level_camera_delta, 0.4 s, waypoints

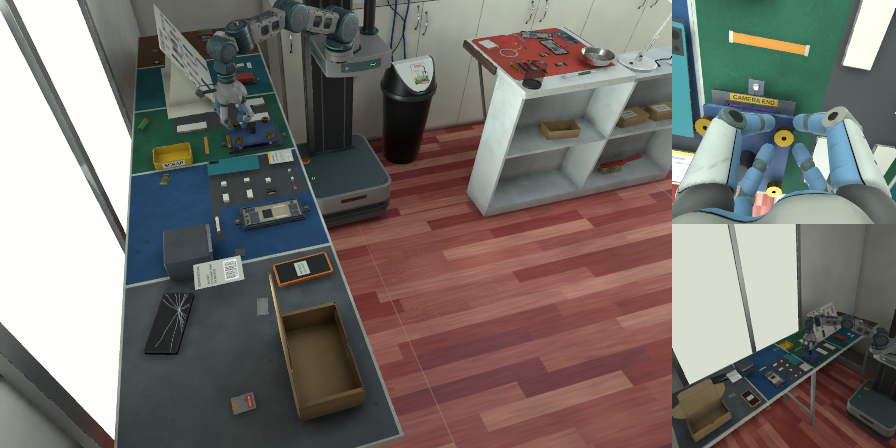R -352 883 1364, 0 100 0, 35 0 94, 40, tips 0 -29 157, 30 0 157, 0 30 157, -31 0 156. Base. Camera 933, 0 71 70, 100 0 0

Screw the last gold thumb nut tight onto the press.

R500475500500500500528t500485501i515500501m500514501r486500501 B500500500
